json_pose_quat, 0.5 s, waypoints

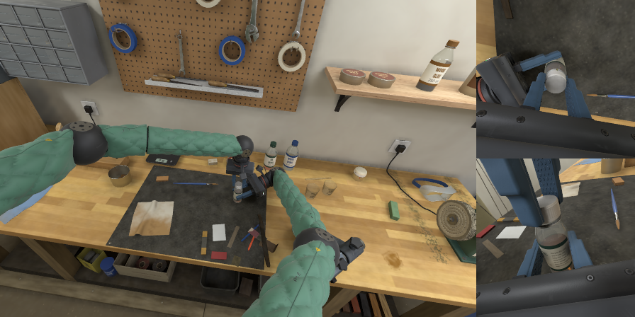R 856 -263 49, -47 85 -24, 87 49 1, 37. L 858 -266 114, 0 0 -100, 2 100 0, 31. Camera 181 -298 850, 75 5 -66, 12 -99 7
{"right": {"position": [0.856, -0.263, 0.049], "rotation": [0.530, -0.397, -0.681, -0.314], "gripper": 0.037}, "left": {"position": [0.858, -0.266, 0.114], "rotation": [0.002, 0.009, 1.000, -0.002], "gripper": 0.031}}

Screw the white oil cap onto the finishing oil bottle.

{"right": {"rotation": [0.534, -0.393, -0.682, -0.309], "gripper": 0.066}, "left": {"position": [0.858, -0.267, 0.115], "rotation": [0.000, 0.035, 0.999, -0.003], "gripper": 0.056}}
